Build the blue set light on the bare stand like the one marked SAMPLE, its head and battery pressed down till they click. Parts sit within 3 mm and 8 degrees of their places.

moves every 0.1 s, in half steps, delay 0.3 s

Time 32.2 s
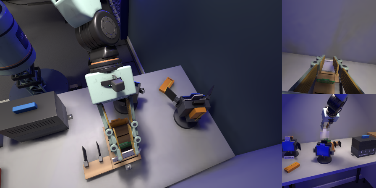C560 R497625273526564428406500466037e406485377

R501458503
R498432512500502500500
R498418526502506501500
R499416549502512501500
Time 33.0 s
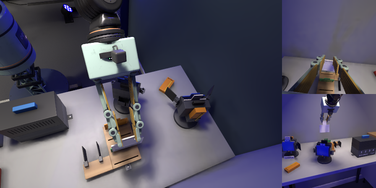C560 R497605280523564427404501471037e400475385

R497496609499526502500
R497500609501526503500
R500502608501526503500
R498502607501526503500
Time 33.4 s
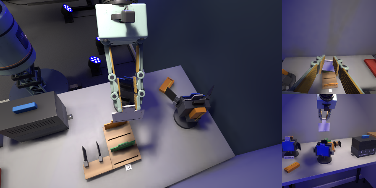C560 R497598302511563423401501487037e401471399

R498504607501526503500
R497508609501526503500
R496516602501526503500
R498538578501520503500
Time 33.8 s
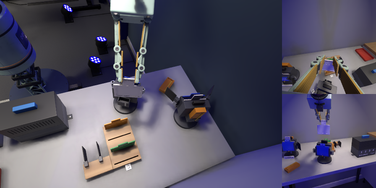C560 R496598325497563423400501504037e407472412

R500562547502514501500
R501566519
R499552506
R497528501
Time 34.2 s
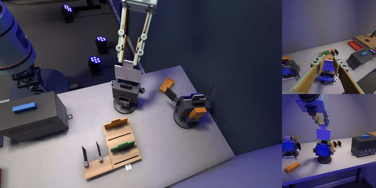C560 R496603344485563424402500520037e415477422

hold
R500500500
hold
hold
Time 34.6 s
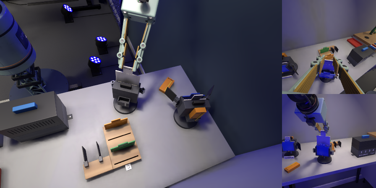C560 R496613345483563424402500522037e421483423

hold
R500504500
R500508500
R500510500
R500510500
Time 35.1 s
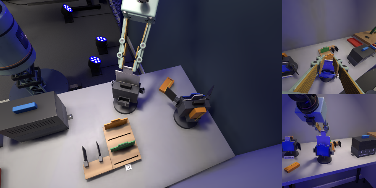C560 R496612345484564425402500522037e420482422

hold
hold
hold
R500500500
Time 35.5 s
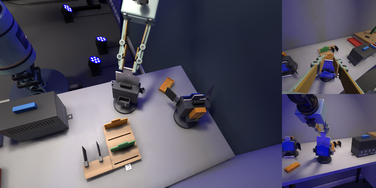C560 R496614345484564425402500522037e421483422

R500504500
R500520500
R500538500
R500554500
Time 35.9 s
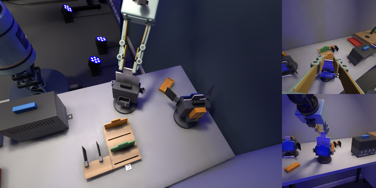C560 R496615345484564425402500522037e421483422

R500558500
R500554500
R500540500
R500520500
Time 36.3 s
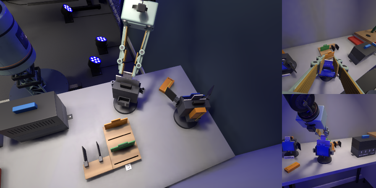C560 R496622345484564425402500522037e425487422

hold
R500502500
hold
R500502500500500500519
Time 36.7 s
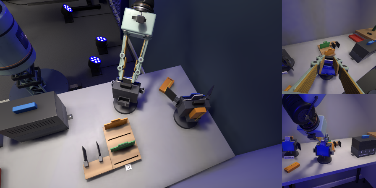C560 R496631345483563424402500522037e429492421

hold
hold
hold
hold
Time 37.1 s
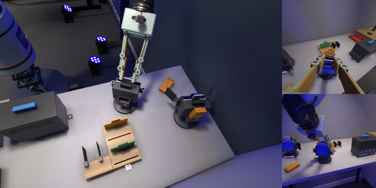C560 R496631345483563424402500522037e429492421

hold
R501496503
R503482511
R507468522500498500500
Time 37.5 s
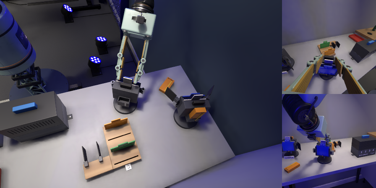C560 R496631345483563425402500522056e429492421

R522466532503488499500
R538478536503476499540
R547496531503468499540
R549514523504466500540
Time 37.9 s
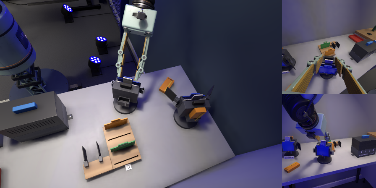C560 R496628347484563424402500521056e427490423

R550522517504464500540
R552524518504462500540
R552524521504460500527
R551524520505460498500
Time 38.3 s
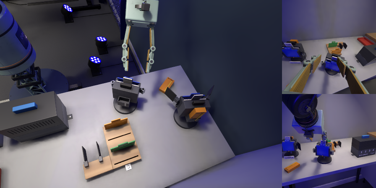C560 R506626354500565424400500500080e424486427

R551522520505462498500
R550522517506462501500
R552526518506460501500
R552528518507460499500
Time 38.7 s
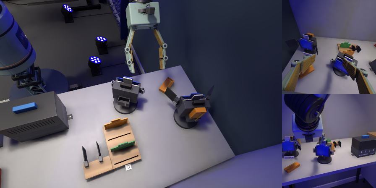C560 R516630358517567427403499476121e424485427

R552532518507460499500
R552538518504460500500
R549544519504460500500
R549554519506462501500
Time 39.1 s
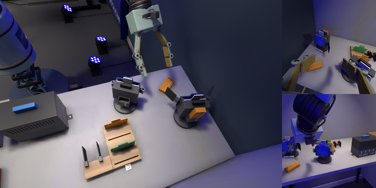C560 R529636362537569438415499447121e424485424

R544570516506466501500
R536582512504470500500
R521574507503482499500
R508552502
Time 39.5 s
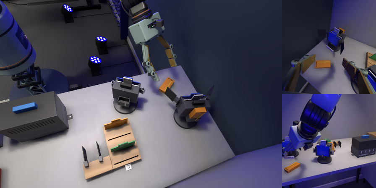C560 R539645366551572452433499426121e427490419

R503526504501496498500
hold
hold
hold
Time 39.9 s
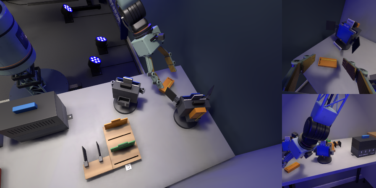C560 R544659368556573460443499418121e434500414

R507518495
R514536491
R516546490
R514540491501500498500
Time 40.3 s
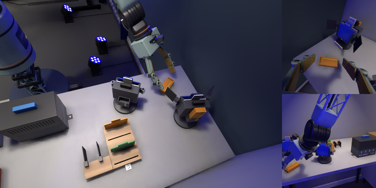C560 R545661368557573461444500417121e434500414

R507522495
hold
R500498500
R500500500500500500460
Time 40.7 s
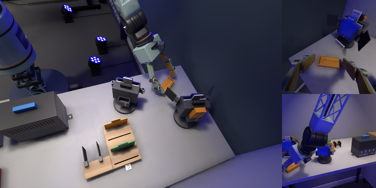C560 R547669367557573461444500417121e439508412

R500502500500500500460
R500498500500500500460
hold
R500500500500500500460
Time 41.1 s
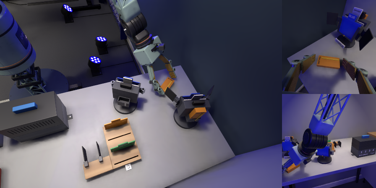C560 R548671366557573461444500417121e439509411

R500500500500500500460
R500500500500500500490
R500500500500500500490
R500498500500500500490
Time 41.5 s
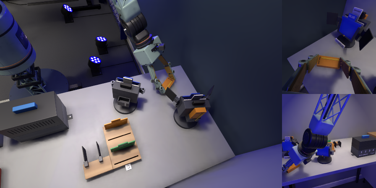C560 R548671366557572461444500417094e439509411

R500486500
R500472500
R499464502
R500466500
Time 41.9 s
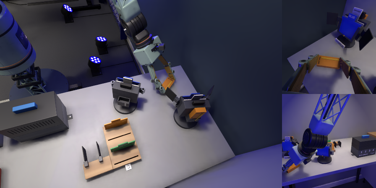C560 R548670366557573461444500417094e439509411

R500478500
hold
hold
hold
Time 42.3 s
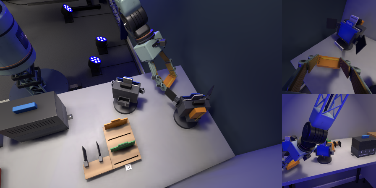C560 R548664366557573461444500417094e436504412

R500478500
R500454500
R496424498502496501500
R498404495502492501500
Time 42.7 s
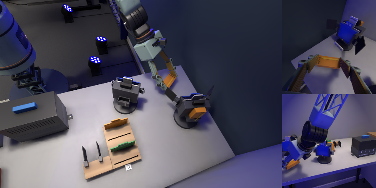C560 R548663366557573461444500417094e436503412

R496394482504486502500
R496396469504480502500
R496410448504476505500
R494422429504476505500
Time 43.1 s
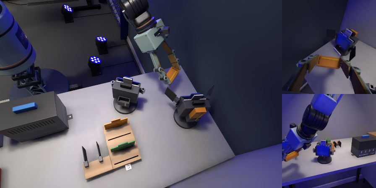C560 R548648366558572463446500416094e428493412

R494444420503476504500
R496464421503478504500
R497476419503478504500
R497482406502474501500
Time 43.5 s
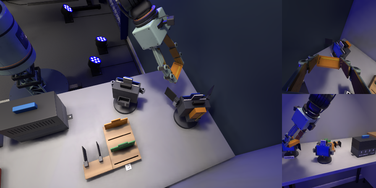C560 R545628353561575476462501407094e415482403

R488494394504468502500
R493496388503464499500
R489500386502462496500
R489500386499464493500
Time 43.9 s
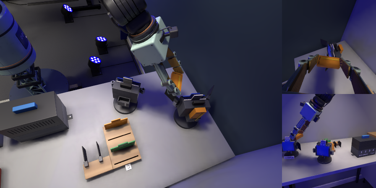C560 R544623335562578489481502402094e410483388

R490506389498464490500
R491516392498466490500
R491532396498468487500
R492556408498470487500
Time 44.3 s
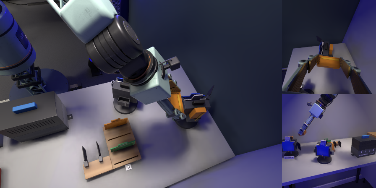C560 R541623310562578508509503400094e408493366

R494578425499474488500
R499598454500478491500
R499608479501484494500
R501612494500494496500
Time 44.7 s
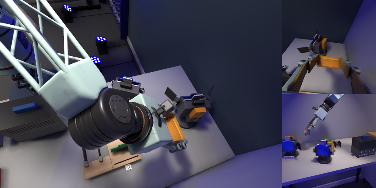C560 R538632289562575523534501406094e408514345

R501608498
R501596503
R501578503
R499550502
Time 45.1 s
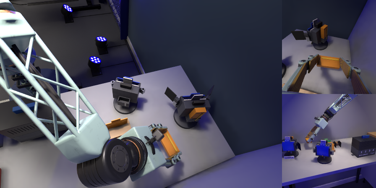C560 R538655284562572531544501410094e412537332

R500528500
R500510500
hold
hold
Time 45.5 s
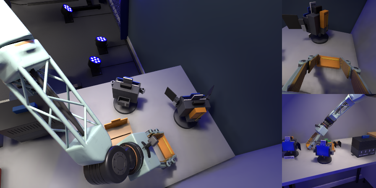C560 R538670285562572530544500410094e414546330

R500502500500500500523
hold
hold
hold
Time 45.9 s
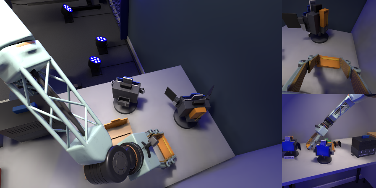C560 R538671284562572530543500410094e415547330

hold
hold
R500494500
R500476500
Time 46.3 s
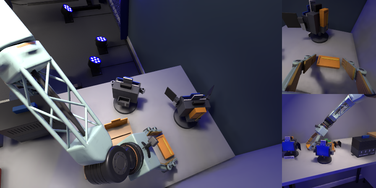C560 R538671284562573530544500410117e415547330

R499462502497498501500
R498464504489494508500
R498476504480488512500
R499488506474486516500
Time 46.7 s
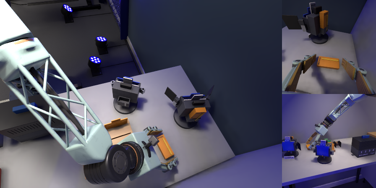C560 R538668284562573530543500410117e414546330

R497492505472486519500
R498496508471484521500
R497500505469484520500
R497498505469484520500
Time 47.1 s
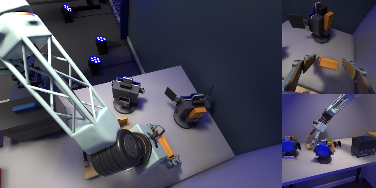C560 R537663285553581523551491415117e416539335

R496498507469484520500
R497502505468484517500
R497500505468484517500
R497498505468484517500
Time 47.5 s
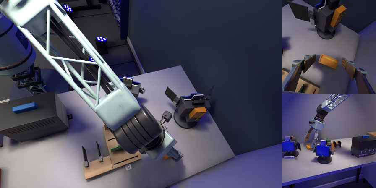C560 R537662287539591511563482425117e421534344

R499498506468484517500
R498500508468482517500
R496502507468482517500
R497500505468482517500
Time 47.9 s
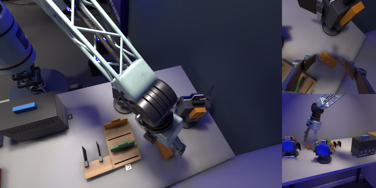C560 R536662288529596495575474439117e425529353

R497498505469480516500
R499498506469480516500
R497500505470480514500
R499502506472478515500
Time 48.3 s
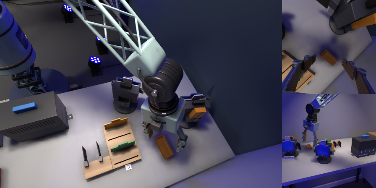C560 R536662289520595477585472456117e429526362

R496500507472478515500
R498498508473476513500
R499498506473476513500
R499500506475474514500
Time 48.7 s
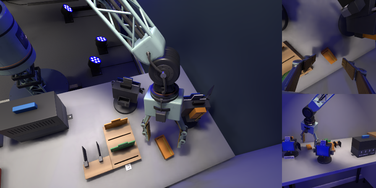C560 R535662290516591461594474477117e433523370

R498500508477474513500
R496500507478474511500
R498500508478472511460
R497500510480470512460
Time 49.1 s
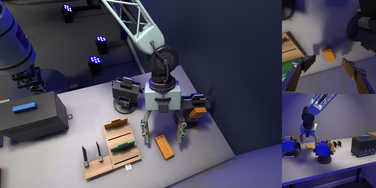C560 R535661291516585449598479497117e435521376

R496498507481470510460
R496498507484472510460
R497498510486474509467
R498498508490480506500
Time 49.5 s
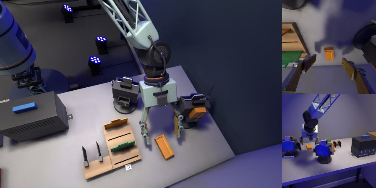C560 R534661293523577440597491525109e435518380

R497500505495486506500
R499502502498492504500
hold
hold
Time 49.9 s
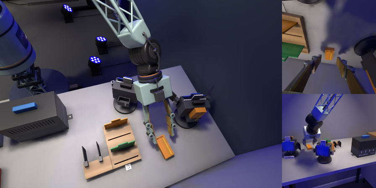C560 R534661295529573438591499542070e434515382

R502512496
R504522493
R506534489
R506534488
